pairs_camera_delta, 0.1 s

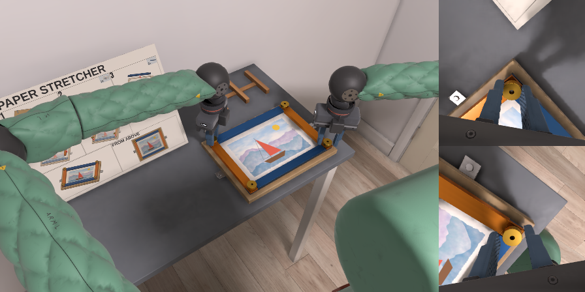R 310 -16 1055, -1 65 76, 99 12 -9, 34. L -20 -25 1061, -1 65 76, 37 -70 61, 23. Base. Camera 1640, 1 -65 -76

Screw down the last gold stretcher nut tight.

R: position x=+0 y=+0 z=-1 rotation rx=+0.2 ry=-18.0 rz=-21.0 | L: position x=+0 y=+0 z=-1 rotation rx=+0.0 ry=-0.1 rz=-0.1 grip=-23 | base forward=+0 left=+0 turn_left=+0.0
